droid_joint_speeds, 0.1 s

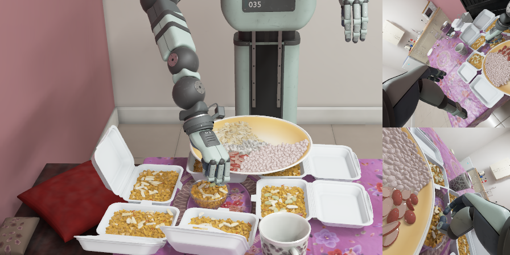R joints 97 14 46 54 17 -10 -71, 702 -119 802, 15 -8 -99, 78 62 7, 0, tips 14 28 91, 16 45 91, 5 37 57, -8 35 51. L joints 158 23 39 109 46 -16 -11, 515 158 1075, 0 0 -100, -100 0 0, 81, tips 13 10 103, 18 -89 104, 3 -89 105, -11 -90 102. Torso joints 666. Camera 1743 -33 1482, -88 -11 -46, -10 99 -5

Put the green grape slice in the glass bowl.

[-0.03, 0.05, -0.02, 0.05, -0.05, 0.04, -0.02, 1.00, 0.000, 0.000, 0.000, 0.000, 0.000, 0.000, 0.000, 0.000, 0.000, 0.000, 0.000, 0.000, 0.00, 0.00, 0.00, 0.00, 0.00, 0.00, 0.00, 0.00, 0.000, 0.000, 0.000, 0.000, 0.000, 0.000, 0.000, 0.000, 0.000, 0.000, 0.000, 0.000, 0.000]
